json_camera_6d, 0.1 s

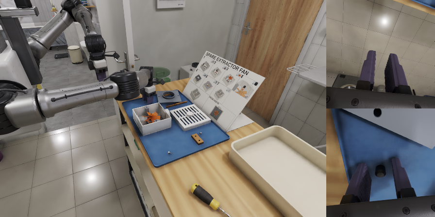R -92 -53 1081, -1 82 57, 64 44 -63, 35. L -313 -155 913, -1 82 57, 53 49 -70, 18. Base. Camera 598, 1 -82 -57
{"right": {"position": [-0.092, -0.053, 1.081], "rotation": [0.765, -0.362, 0.533, 0.644, 0.441, -0.625], "gripper": 0.035}, "left": {"position": [-0.313, -0.155, 0.913], "rotation": [0.850, -0.296, 0.435, 0.526, 0.487, -0.697], "gripper": 0.018}, "base": [0.000, 0.000, 0.000]}

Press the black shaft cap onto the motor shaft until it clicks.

{"right": {"position": [-0.092, -0.053, 1.081], "rotation": [0.765, -0.362, 0.533, 0.644, 0.441, -0.625], "gripper": 0.000}, "left": {"position": [-0.313, -0.155, 0.913], "rotation": [0.850, -0.296, 0.435, 0.526, 0.487, -0.697], "gripper": 0.018}, "base": [0.000, 0.000, 0.000]}
